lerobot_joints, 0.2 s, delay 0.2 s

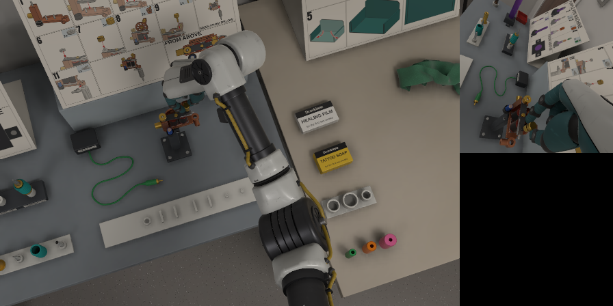R joints 47 39 59 59 -90 -53, 554 -479 241, 0 2 -100, 78 63 1, 0, tips 8 37 124, 23 54 125, 7 44 69, -10 41 62, -22 41 56. Torso joints 451. Base. Camera 200 -209 1327, 19 -22 -96, -75 -66 0
{"j1.pos": 46.5, "j2.pos": 38.8, "j3.pos": 59.3, "j4.pos": 59.1, "j5.pos": -89.5, "j6.pos": -53.1, "grip.pos": 0, "thumb_x.pos": 7.5, "thumb_y.pos": 36.8, "thumb_z.pos": 124.3, "index_x.pos": 23.1, "index_y.pos": 53.7, "index_z.pos": 125.4, "middle_x.pos": 6.8, "middle_y.pos": 44.3, "middle_z.pos": 68.9, "ring_x.pos": -10.1, "ring_y.pos": 41.2, "ring_z.pos": 61.8, "little_x.pos": -22.0, "little_y.pos": 40.6, "little_z.pos": 55.6, "t1.pos": 451.1, "forward.pos": 0.0, "left.pos": 0.0, "turn_left.pos": 0.0}

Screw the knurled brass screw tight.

{"j1.pos": 46.4, "j2.pos": 38.8, "j3.pos": 59.3, "j4.pos": 59.1, "j5.pos": -89.5, "j6.pos": -53.1, "grip.pos": 0, "thumb_x.pos": 18.3, "thumb_y.pos": 44.4, "thumb_z.pos": 121.2, "index_x.pos": 18.1, "index_y.pos": 47.4, "index_z.pos": 122.4, "middle_x.pos": 6.8, "middle_y.pos": 44.2, "middle_z.pos": 68.1, "ring_x.pos": -10.2, "ring_y.pos": 41.2, "ring_z.pos": 61.9, "little_x.pos": -21.7, "little_y.pos": 40.6, "little_z.pos": 55.6, "t1.pos": 451.1, "forward.pos": 0.0, "left.pos": -0.1, "turn_left.pos": 0.0}
